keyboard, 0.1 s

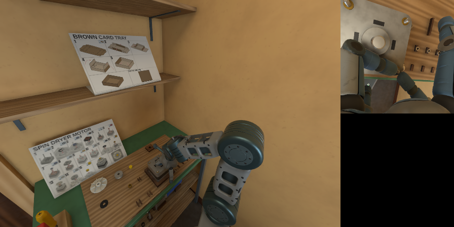R -13 631 486, -8 91 40, 98 0 20, 7, tips 0 -13 128, 99 0 155, 0 13 128, -99 0 155. Base. Camera 730, 0 50 87, 100 0 0

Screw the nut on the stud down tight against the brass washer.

> a2 s1 q12 z5 index 7 0 -4 ring -7 0 -5
